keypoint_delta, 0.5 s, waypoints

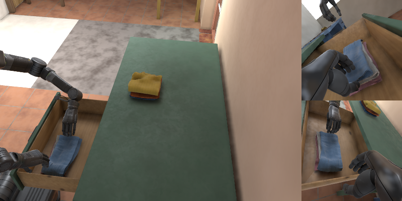R -496 1036 664, -7 100 6, 67 0 74, 43, tips 15 18 125, 21 76 125, 4 75 125, -12 75 122, -27 78 110. L -459 1182 988, -12 94 -32, 1 32 95, 32, tips 15 -23 124, 21 -70 126, 4 -70 125, -12 -71 121, -28 -73 109. Base. Camera 1878, 1 68 73, 100 -2 0

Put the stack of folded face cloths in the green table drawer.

R500500500503500503497500497t500500500i500500500m500500500l500500499 L500512497501502499497497492t500500500i500500500m500500501r500500500l500499500 B500500500
